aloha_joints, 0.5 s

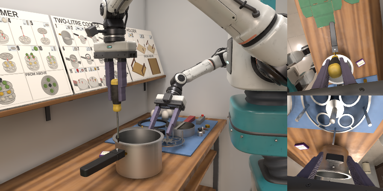R joints 84 79 -106 122 109 -35 -47, 395 -177 103, 21 67 -71, -95 31 1, 75. L joints 131 14 -123 84 -47 78 126, 476 71 284, 0 0 -100, 96 -29 0, 29. Torso joints 374. Base. Camera 194 789 412, 26 -95 -16, -97 -26 -3
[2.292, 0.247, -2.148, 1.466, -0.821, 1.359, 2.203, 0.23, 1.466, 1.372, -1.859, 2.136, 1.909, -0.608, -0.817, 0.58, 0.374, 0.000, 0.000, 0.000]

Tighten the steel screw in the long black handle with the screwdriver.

[2.292, 0.247, -2.148, 1.466, -0.820, 1.360, 2.202, 0.00, 1.461, 1.362, -1.862, 2.135, 1.897, -0.597, -0.806, 0.27, 0.374, 0.000, 0.000, 0.000]
